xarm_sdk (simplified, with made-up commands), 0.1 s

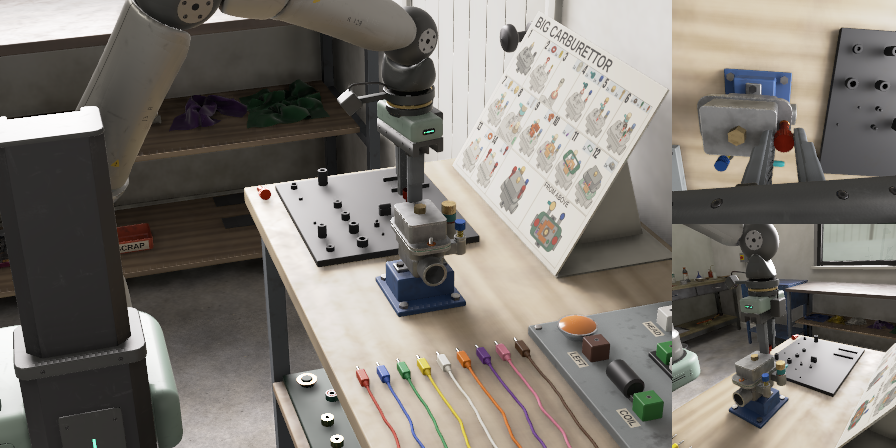R 84 -476 993, 0 0 -100, 99 15 0, 19. Camera -1285 -23 1649, 87 -22 -44, -26 -96 -3
arm.set_servo_cartesian([83.6, -476.2, 993.3, -179.8, 0.0, 98.8])
arm.set_gripper_position(145)

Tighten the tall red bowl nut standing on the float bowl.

arm.set_servo_cartesian([83.9, -475.9, 993.3, -179.8, 0.0, 73.6])
arm.set_gripper_position(75)
